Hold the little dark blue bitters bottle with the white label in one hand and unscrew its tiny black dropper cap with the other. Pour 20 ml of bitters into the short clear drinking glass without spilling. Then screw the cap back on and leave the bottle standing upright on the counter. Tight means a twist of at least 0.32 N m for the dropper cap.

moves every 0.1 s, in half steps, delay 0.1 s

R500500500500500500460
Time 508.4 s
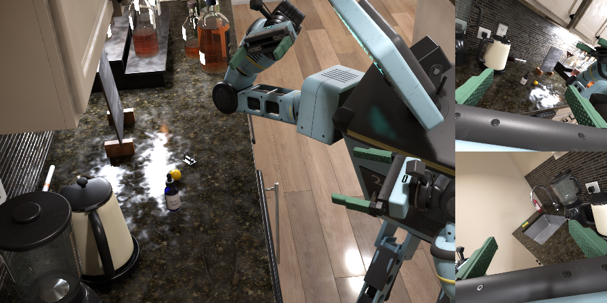C535 R507654551459507409416537540110e492714621 L546677475413507549546477586110e608747429

R490514497508496501460
R475536490522488501460
R464552487530484502463
R462556486532482503500
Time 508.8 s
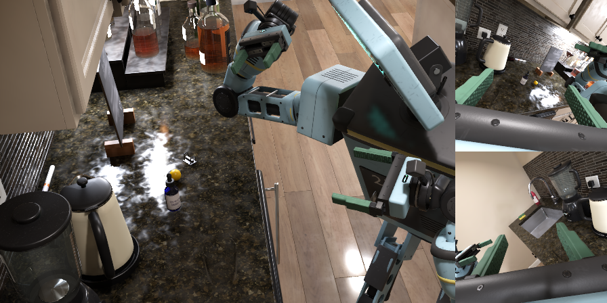C535 R503660549465518408413531539061e492718620 L546677475413507549546477586110e608747429

R464556487532482503500
R463554489532484503500
R463554489532484503500
R461554488532482505500
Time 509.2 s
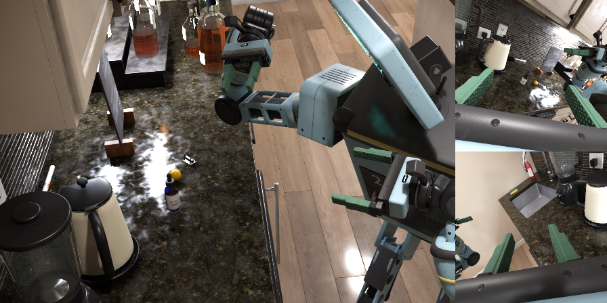C535 R495672547477539411408520533053e493722620 L546677475413507549546477586110e608747429

R461554488534482505500
R461554490534484503500
R463554490532484503500
R463554492532484503500
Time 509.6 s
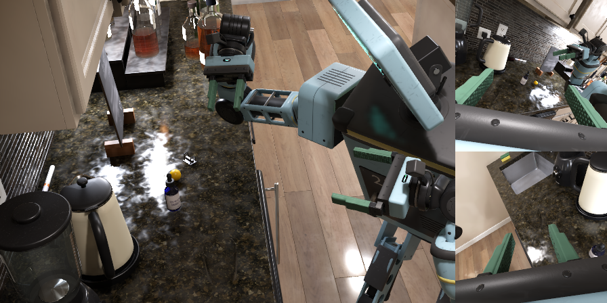C535 R487683544486559421404510524053e493721621 L546677475413507549546477586110e608747429

R461552492532484503500
R461552492532484503500
R461552492532482505500
R460552494534482505500
